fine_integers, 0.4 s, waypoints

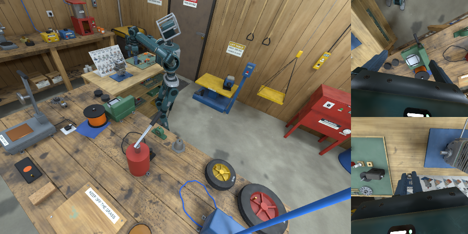R 432 -417 1069, 0 0 -100, 57 82 0, 14. L 390 357 1351, 0 0 -100, 0 100 0, 110. Base. Camera 433 1571 1887, -26 -67 -69, -96 25 12
43182,-41691,106872,-9395,-29921,-29,1371,38993,35707,135082,-41,31374,-39,11000,0,0,0

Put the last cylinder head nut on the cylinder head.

51614,-27877,111007,-6348,-30761,-10,34,38975,35685,135112,-36,31373,-44,11000,0,-1,1
